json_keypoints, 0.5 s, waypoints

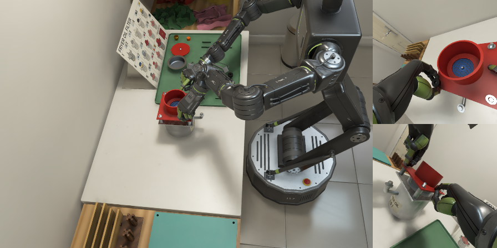R 570 66 875, 41 41 -81, 58 57 58, 0, tips 33 78 94, 29 110 121, 6 40 64, -10 38 58, -22 38 55. L 535 237 924, -1 1 -100, -76 -65 0, 19, tips 16 -31 124, 23 -65 125, 6 -66 124, -10 -40 63, -21 -40 56. Base. Camera 331 1073 2087, 15 -56 -82, -99 -12 -9
{"right": {"points": [520.7, 17.2, 972.6, 564.2, 60.8, 869.1, 575.8, 72.2, 880.7], "thumb": [33.1, 77.9, 94.1], "index": [28.7, 109.6, 121.3], "middle": [5.5, 40.4, 64.3], "ring": [-10.0, 37.5, 58.5], "little": [-22.3, 37.9, 54.6]}, "left": {"points": [535.9, 236.6, 1044.3, 520.4, 224.5, 924.3, 550.0, 250.0, 924.3], "thumb": [15.6, -31.4, 123.7], "index": [23.5, -64.7, 125.1], "middle": [5.7, -66.2, 124.5], "ring": [-9.6, -40.5, 63.0], "little": [-20.8, -39.6, 56.4]}, "base": [0.0, 0.0, 0.000]}

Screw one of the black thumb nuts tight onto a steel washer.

{"right": {"points": [522.3, 16.2, 968.5, 564.3, 58.6, 863.9, 576.2, 70.0, 875.3], "thumb": [33.7, 77.7, 94.2], "index": [28.0, 100.4, 124.0], "middle": [5.5, 39.7, 64.5], "ring": [-10.0, 37.5, 59.1], "little": [-22.1, 37.9, 54.5]}, "left": {"points": [536.6, 235.8, 1045.0, 517.5, 223.0, 925.1, 553.9, 249.8, 925.0], "thumb": [16.1, -28.1, 124.0], "index": [23.4, -67.7, 125.1], "middle": [6.8, -69.3, 124.7], "ring": [-9.6, -40.5, 64.0], "little": [-21.8, -39.6, 57.4]}, "base": [0.0, 0.6, 0.000]}
